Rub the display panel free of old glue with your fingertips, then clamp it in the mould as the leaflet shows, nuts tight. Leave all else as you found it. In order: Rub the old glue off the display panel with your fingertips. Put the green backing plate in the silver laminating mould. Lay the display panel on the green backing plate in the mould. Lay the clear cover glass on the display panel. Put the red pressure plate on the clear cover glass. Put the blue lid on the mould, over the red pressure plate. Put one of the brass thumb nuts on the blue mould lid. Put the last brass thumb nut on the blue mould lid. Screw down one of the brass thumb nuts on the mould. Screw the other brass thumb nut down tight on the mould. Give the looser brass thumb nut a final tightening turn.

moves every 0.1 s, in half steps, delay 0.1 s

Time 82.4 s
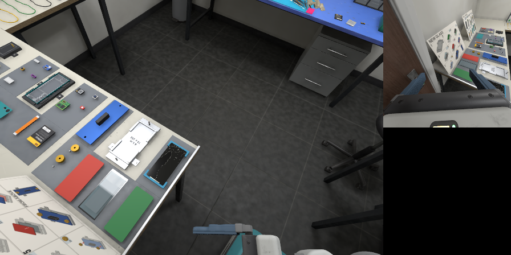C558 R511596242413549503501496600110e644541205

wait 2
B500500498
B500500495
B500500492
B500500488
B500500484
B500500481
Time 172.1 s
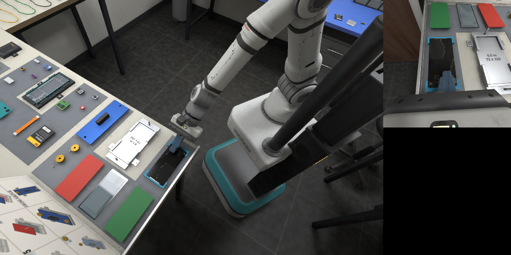C558 R496670328458575449416489552000e569548374

R542506473
R539506475
R536506478
R524506484
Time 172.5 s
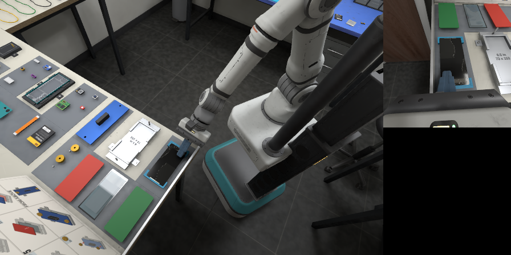C558 R502670323458575449416489552000e572547372

hold
R506506494
hold
R501506496
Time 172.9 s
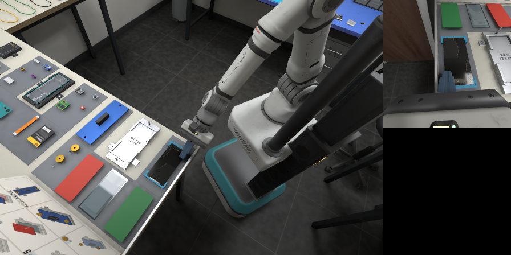C558 R504670323458575449416489552000e574547371

R489504507
R474504521
R463504532
R459506535
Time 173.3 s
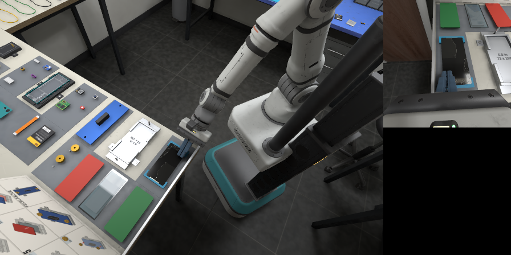C558 R502670325459575448415490552002e572547372

R457506537
R455506536
R454506538
R459506535
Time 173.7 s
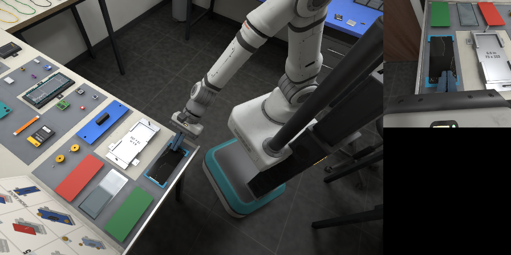C558 R495670331460575448415490551002e568548375

R484506518
R509506497
R528506484
R541504477
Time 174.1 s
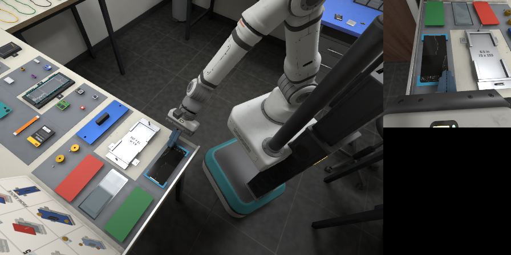C558 R493670334459575448415490552000e567549377

R544506474
R545506472
R545506472
R545506472
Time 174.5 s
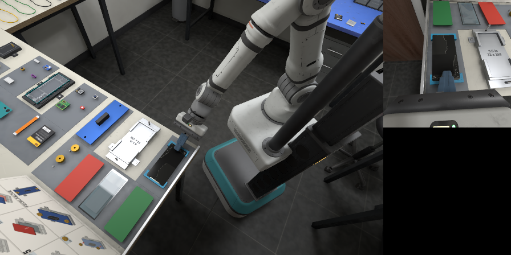C558 R500670330458575449416489553000e571547375

R543506472
R539506475
R514506490
R485506508
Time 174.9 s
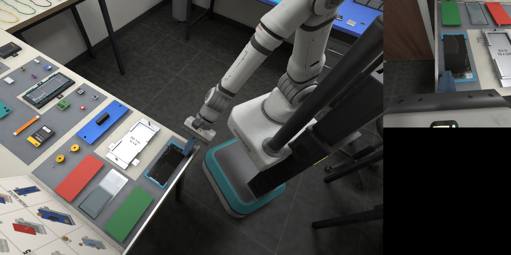C558 R507670325458575449416488552000e575546373

R464506520
R455506523
R452506525
R452506525
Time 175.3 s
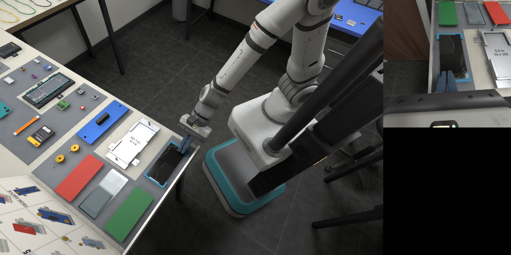C558 R502670328460575448415490551002e572547374

R452506525
R453506523
R453506523
R456506520
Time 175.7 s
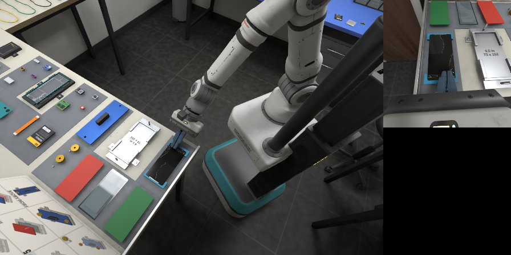C558 R495670333461575448415491551002e568548376

R481506507
R504506493
R524504483
R538504474
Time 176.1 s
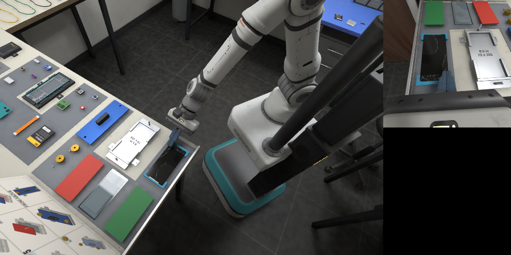C558 R493670334459575449415490552000e567549377

R541506471
R543506472
R545506472
R545506470
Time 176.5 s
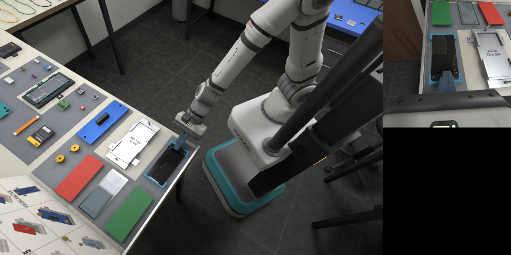C558 R500670330458575449416489553000e571547375

R543506472
R540506473
R519506487
R491506503
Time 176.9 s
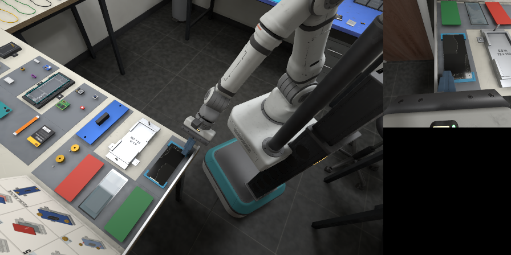C558 R507670325458575449416489552000e575546373

R470506516
R459506523
R455506523
R452506525
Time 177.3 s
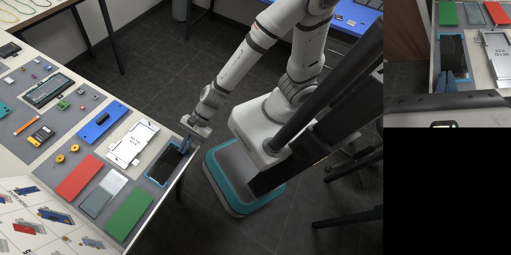C558 R503670328460575448415490551002e573547374

R452506525
R452506525
R450506526
R455506522
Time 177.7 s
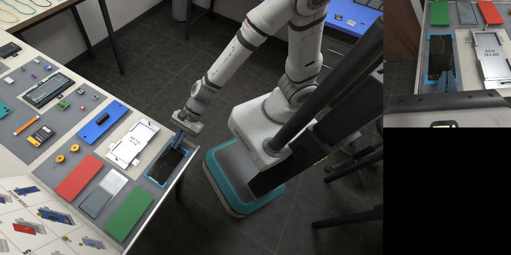C558 R495670333460575448415491551002e569548376

R481506507
R505506491
R523504480
R536506474
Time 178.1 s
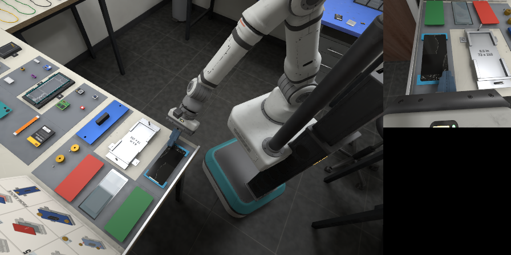C558 R493670334459575449415490552000e567549377

R538506472
R540506473
R540506473
R540506473
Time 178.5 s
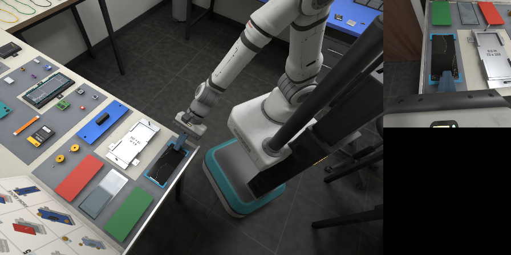C558 R499670330458575449416489552000e571547375

R538506474
R537506476
R526506483
hold
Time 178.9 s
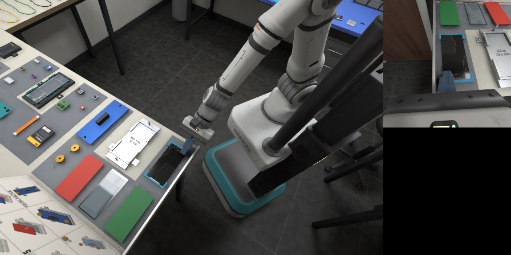C558 R506670326458575449416489552000e574546373

hold
hold
R487506507
R472506516
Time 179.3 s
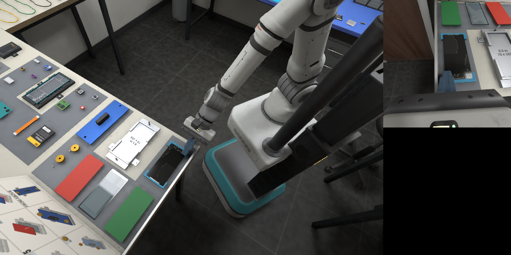C558 R506670326458575449415489552000e575546373

R459506525
R452506527
R449506528
R447506527
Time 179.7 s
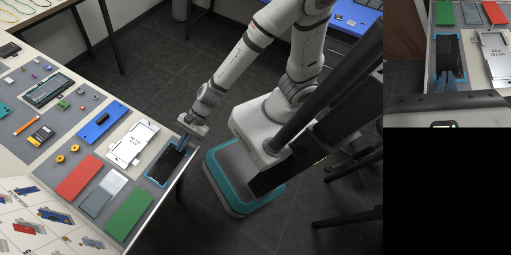C558 R500670330460576448415490551002e571547375

R445506527
R450506524
R474506509
R502506492
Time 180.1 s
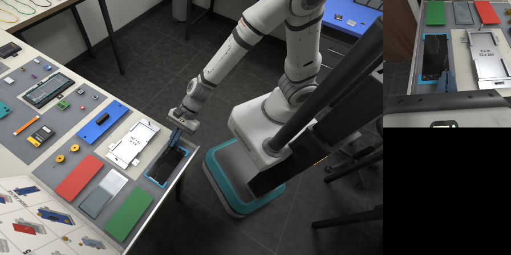C558 R492670335461576448415491551002e567549377

R523506480
R536504474
R541506469
R541506471
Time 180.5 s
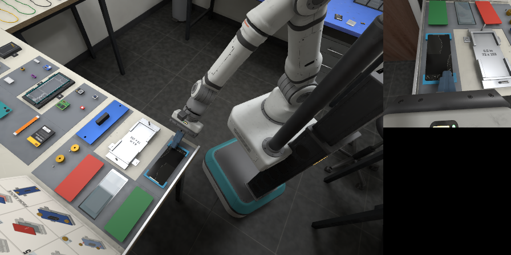C558 R496670332459575449415489552000e569548376

R543506472
R545506470
R545506472
R539506475
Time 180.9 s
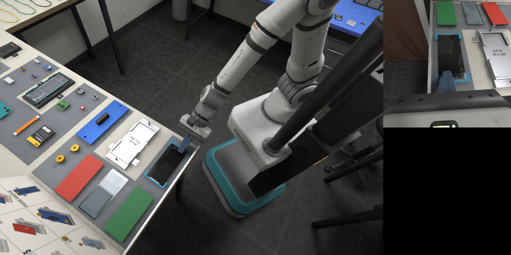C558 R503670327458575449416488553000e573546374

R516506490
R486506506
R467506517
R457506522
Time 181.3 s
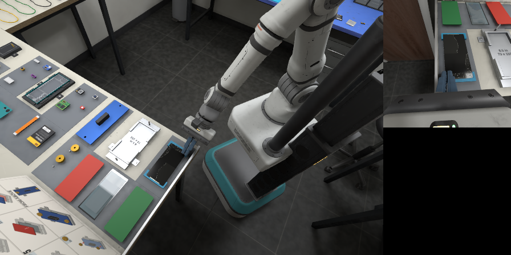C558 R506670327459575448415489552002e574546373

R455506523
R452506525
R450506524
R450506526
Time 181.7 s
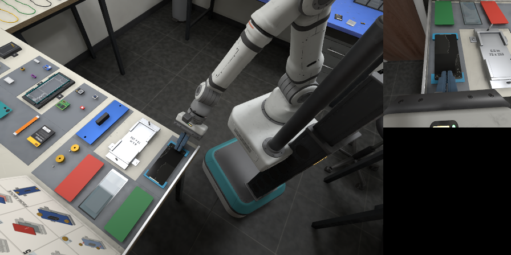C558 R499670331460575448415491551002e571547375

R452506525
R458506520
R484506503
R512506487
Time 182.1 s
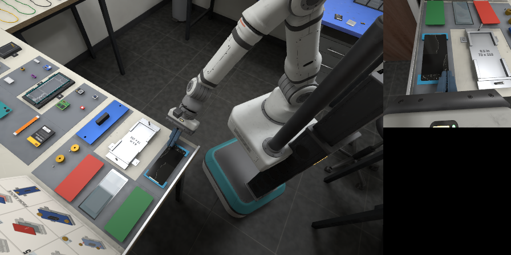C558 R492670335460576448415491551002e567549377

R531506476
R541504471
R541506469
R543506472
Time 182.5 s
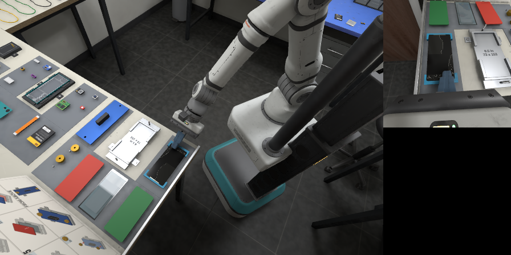C558 R497670332458575449416489552000e569548376

R543506472
R543506472
R542506473
R534506477
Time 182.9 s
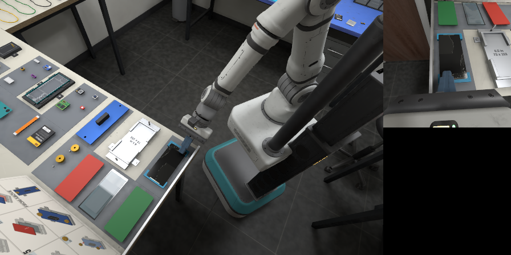C558 R504670327458575449416489553000e573546374

R511506491
R485506508
R469506518
R457506522
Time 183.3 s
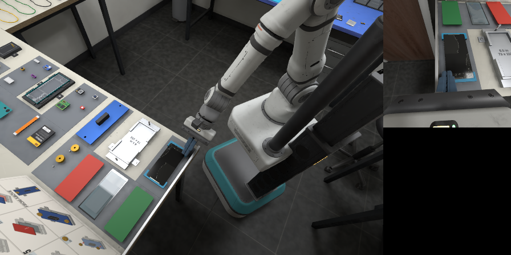C558 R506670326459575448415490552003e575546373

R453506523
R452506525
R452506525
R450506524
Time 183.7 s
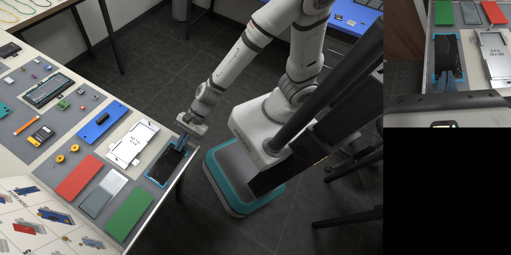C558 R499670330460576448415490551002e571547375

R448506525
R453506521
R479506508
R504506493
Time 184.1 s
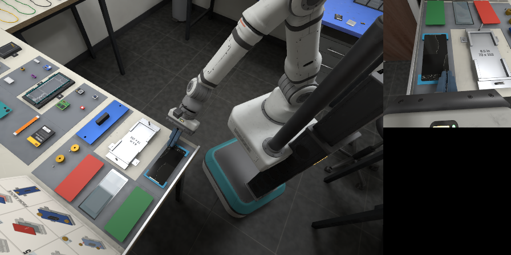C558 R492670335460576448415491551002e567549377

R523504482
R533504475
R538506472
R539506475
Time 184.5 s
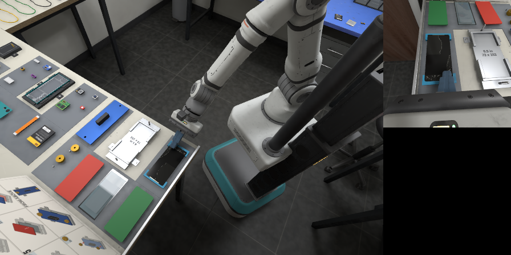C558 R496670332459575449415489552000e569548376

R539506475
R540506473
R539506475
R537506476
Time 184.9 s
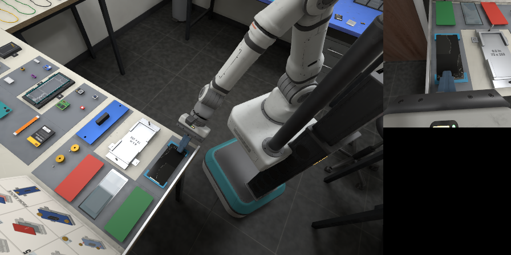C558 R502670328458575449416489553000e572547374

R526506483
R516506490
hold
hold
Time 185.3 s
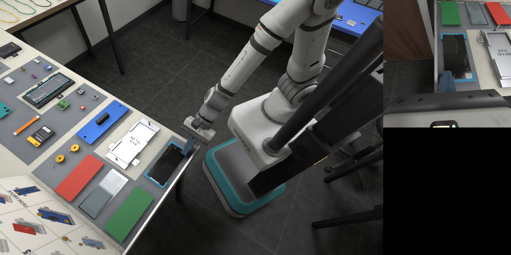C558 R506670326458575449416489552000e575546373

R487506507
R470506516
R457506524
R450506526
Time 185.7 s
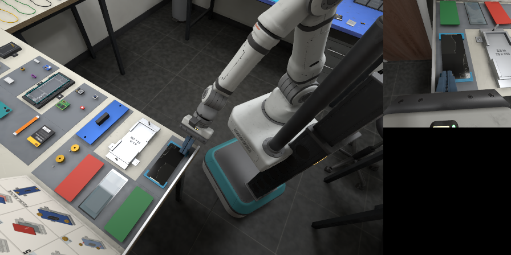C558 R504670328460575448415490552002e573546374

R448506525
R448506525
R445506527
R450506524
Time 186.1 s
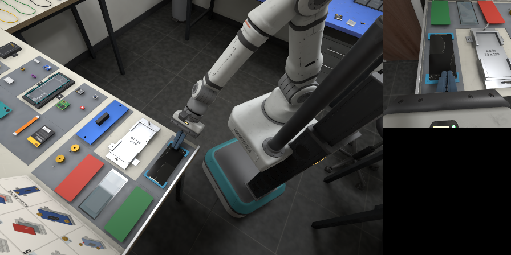C558 R496670333460576448415491551002e569548376

R476506509
R502506492
R523504480
R536504474
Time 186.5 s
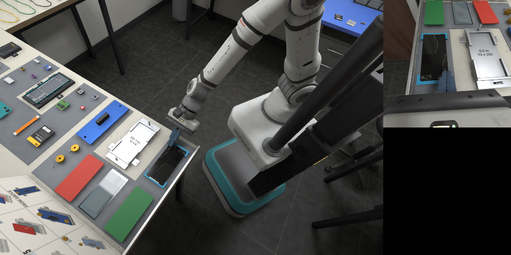C558 R493670334459576449415490552000e567549377

R541506471
R541506471
R543506472
R545506472
